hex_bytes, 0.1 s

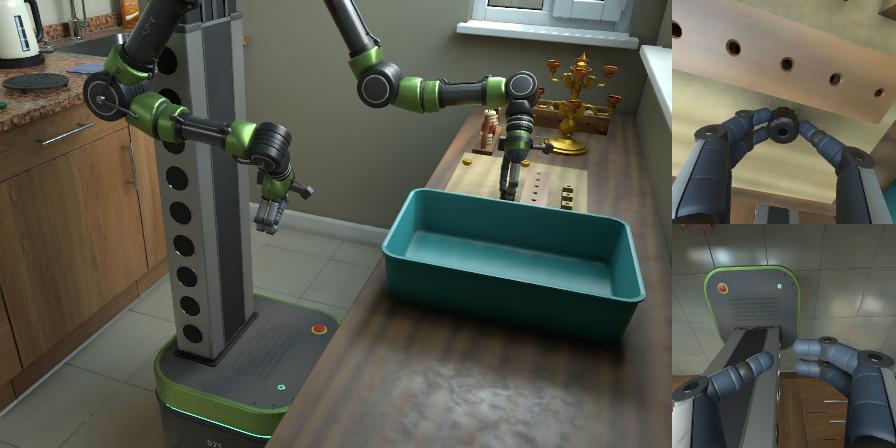R -126 634 1190, -12 99 3, -29 0 -96, 19, tips 0 -19 130, 12 18 131, -12 17 130. L 435 580 1310, 0 100 0, -18 0 -98, 29, tips 0 24 146, 12 -22 147, -12 -22 147. Base. Camera 1376, 1 46 89, 100 -3 0

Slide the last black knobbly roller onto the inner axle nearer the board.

800800800800800800D8C8008008008008008008008008008098017CA800800800E3F8007C77F68008207F68007E37F6800800800
